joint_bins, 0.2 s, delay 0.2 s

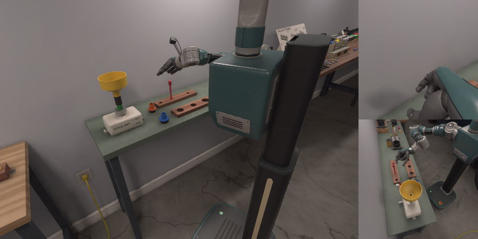R joints 57 58 -56 135 21 -90 140, 552 -164 1045, 70 43 -57, 52 -85 -2, 23, tips 15 20 124, 15 72 125, 6 43 74, -10 40 66, -21 39 59. Torso joints 658. Base. Camera -144 574 1389, 53 -66 -54, -80 -59 -6

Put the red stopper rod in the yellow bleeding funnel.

114 148 126 127 118 138 142 55 128 125 129 127 133 129 128 128 130 128 128 129 128 128 129 128 128 128 128
